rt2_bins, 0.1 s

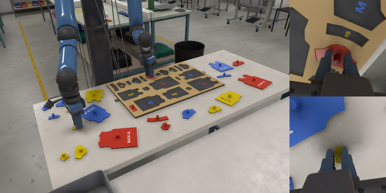R 628 -416 20, 0 0 -100, 100 4 0, 17. L 427 94 27, -1 11 -99, -99 -14 0, 27. Base. Camera 1441 -561 630, -72 44 -53, 54 84 -4

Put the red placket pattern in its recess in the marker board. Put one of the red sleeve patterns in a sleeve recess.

0 128 128 128 128 128 128 255 128 128 128 128 128 128 172 128 128 128
